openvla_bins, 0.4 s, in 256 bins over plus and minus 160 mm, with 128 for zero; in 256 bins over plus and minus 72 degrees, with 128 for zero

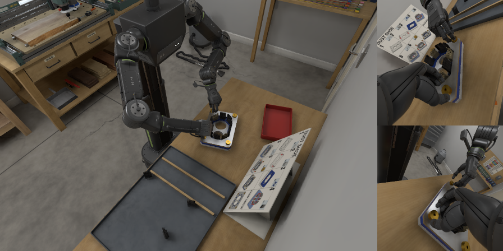R 80 47 1183, 5 63 77, 21 -76 61, 28, tips 13 19 104, 20 60 106, 5 60 106, -9 34 48, -18 35 44. L 136 -97 1298, 6 63 78, -38 -71 60, 28, tips 13 -19 105, 20 -59 106, 5 -60 106, -8 -34 49, -18 -34 44. Base. Camera 1873, -5 -63 -78

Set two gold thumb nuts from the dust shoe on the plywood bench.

128 126 126 131 172 182 97 128 128 128 128 128 128 128 128 128 128 128 130 128 127 131 128 125 126 132 172 182 98 128 128 128 128 128 128 128 128 128 128 128 131 128 129 130 128 128 128
